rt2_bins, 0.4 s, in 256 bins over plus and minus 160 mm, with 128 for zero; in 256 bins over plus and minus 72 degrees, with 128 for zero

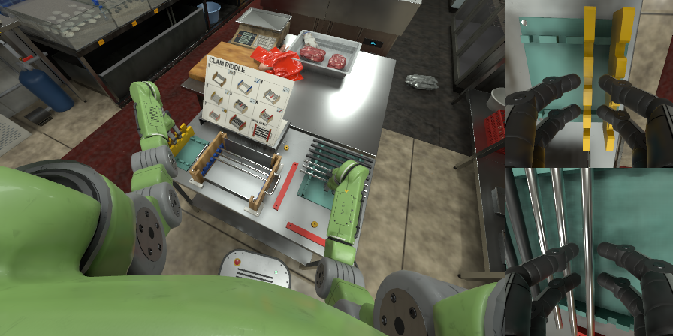R 526 -252 35, 36 -9 -93, -90 22 -37, 18, tips 18 -17 146, 18 16 146, -18 17 146, -18 -17 147. L 553 511 100, 1 0 -100, 24 97 0, 17, tips 18 17 146, 18 -17 147, -18 -17 147, -18 17 146. Base. Head 13 60. Camera 99 17 785, 49 11 -87, 23 -97 0

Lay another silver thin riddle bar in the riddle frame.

0 130 127 121 128 128 128 220 128 128 128 128 128 128 128 128 128 128 128 128 128 128 128 128 128 128 219 128 128 128 128 128 128 128 128 128 128 128 128 128 128 128 128 128
